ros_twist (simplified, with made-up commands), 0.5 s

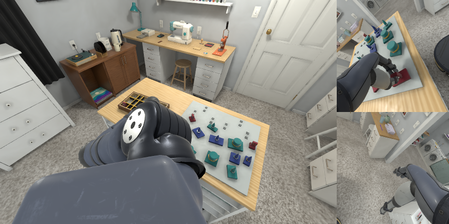R 496 -113 1293, 0 0 -100, 100 0 0, 96, tips 15 -12 123, 21 106 124, 4 106 125, -13 107 122, -28 104 102. L 157 486 912, 0 0 -100, -83 55 0, 8, tips 15 -36 124, 24 -58 126, 6 -59 125, -10 -41 59, -21 -39 54. Base. Head 79 46. Camera 65 79 1541, 13 68 -72, 98 -19 0

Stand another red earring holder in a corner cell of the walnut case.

right_twist: {linear: {x: 0.000, y: 0.000, z: 0.000}, angular: {x: 0.00, y: 0.00, z: 0.00}}
right_gripper: {position: 0.096}
right_thumb: {thumb_x: 0.000, thumb_y: 0.000, thumb_z: 0.000}
right_index: {index_x: 0.000, index_y: 0.000, index_z: 0.000}
right_middle: {middle_x: 0.000, middle_y: 0.000, middle_z: 0.000}
right_ring: {ring_x: 0.000, ring_y: 0.000, ring_z: 0.000}
right_little: {little_x: 0.000, little_y: 0.000, little_z: 0.000}
left_twist: {linear: {x: -0.027, y: 0.063, z: 0.064}, angular: {x: 0.00, y: 0.00, z: 0.44}}
left_gripper: {position: 0.000}
left_thumb: {thumb_x: 0.000, thumb_y: 0.000, thumb_z: 0.000}
left_index: {index_x: 0.000, index_y: 0.000, index_z: 0.000}
left_middle: {middle_x: 0.000, middle_y: 0.000, middle_z: 0.000}
left_ring: {ring_x: 0.000, ring_y: -0.002, ring_z: -0.003}
left_little: {little_x: -0.002, little_y: -0.003, little_z: -0.005}
cmd_vel: {linear: {x: 0.000, y: 0.000}, angular: {z: 0.000}}
head: {pan: 0.00, tilt: 0.00}
